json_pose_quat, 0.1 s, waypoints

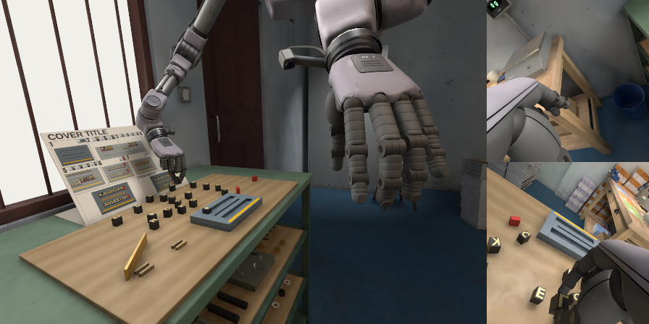R 173 -449 92, -1 0 -100, 54 84 0, 5, tips 14 32 124, 22 61 126, 5 44 66, -12 41 58, -27 38 53. L 622 -38 217, 0 0 -100, -100 0 0, 96, tips 15 12 123, 26 -105 124, 5 -106 125, -16 -106 122, -40 -102 103. Base. Camera 890 -128 292, -97 -12 -21, -12 99 -5
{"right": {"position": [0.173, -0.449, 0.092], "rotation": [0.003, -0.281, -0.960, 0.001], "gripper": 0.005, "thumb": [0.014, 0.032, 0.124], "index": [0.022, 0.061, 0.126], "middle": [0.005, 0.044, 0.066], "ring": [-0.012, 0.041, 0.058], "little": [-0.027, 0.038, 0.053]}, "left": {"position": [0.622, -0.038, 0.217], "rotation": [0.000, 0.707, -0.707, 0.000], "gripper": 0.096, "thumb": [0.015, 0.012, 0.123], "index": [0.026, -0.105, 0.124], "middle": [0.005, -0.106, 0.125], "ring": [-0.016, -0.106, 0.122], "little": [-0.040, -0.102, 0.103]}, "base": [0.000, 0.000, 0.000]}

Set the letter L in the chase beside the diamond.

{"right": {"position": [0.249, -0.372, 0.090], "rotation": [-0.001, -0.276, -0.961, -0.002], "gripper": 0.000, "thumb": [0.017, 0.045, 0.120], "index": [0.021, 0.049, 0.121], "middle": [0.005, 0.044, 0.063], "ring": [-0.011, 0.041, 0.057], "little": [-0.027, 0.039, 0.052]}, "left": {"position": [0.621, -0.038, 0.217]}}
